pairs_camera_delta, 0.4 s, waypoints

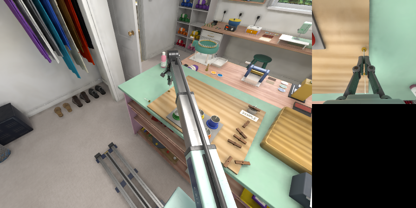R 112 -169 989, 0 68 73, -73 -50 47, 2. Base. Camera 724, 0 -68 -74

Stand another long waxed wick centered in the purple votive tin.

position x=+45 y=+56 z=-129 rotation rx=+0.1 ry=+0.0 rz=+0.0 grip=-2 | base forward=+0 left=+0 turn_left=+0.0
